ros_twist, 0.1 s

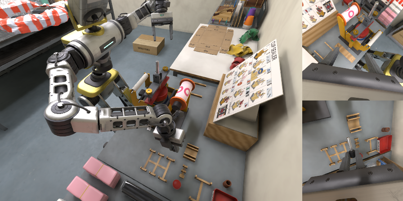R 569 -245 157, 28 0 -96, 96 0 28, 16. L 312 214 386, 33 -52 -79, -85 -53 0, 79. Base. Camera 624 -506 749, -33 58 -74, 89 45 -5

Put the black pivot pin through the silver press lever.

right_twist: {linear: {x: -0.114, y: 0.086, z: 0.182}, angular: {x: 0.00, y: 0.00, z: 0.00}}
right_gripper: {position: 0.000}
left_twist: {linear: {x: 0.000, y: 0.000, z: 0.000}, angular: {x: 0.00, y: 0.00, z: 0.00}}
left_gripper: {position: 0.079}
cmd_vel: {linear: {x: 0.000, y: 0.000}, angular: {z: 0.00}}
